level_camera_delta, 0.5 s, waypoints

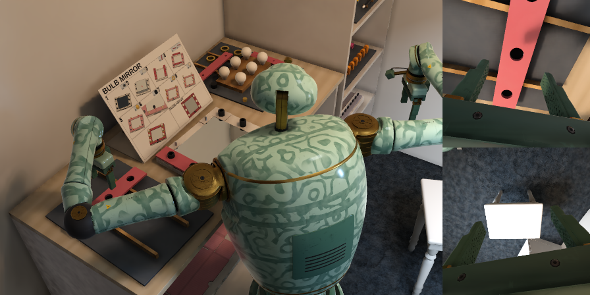R 583 1118 1368, -1 100 -1, -1 1 100, 90. L -427 1130 1093, 0 100 1, -80 0 60, 72. Base. Camera 2029, -4 68 73, 100 5 0

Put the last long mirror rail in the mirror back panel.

R500500500 L499580502 B500500500
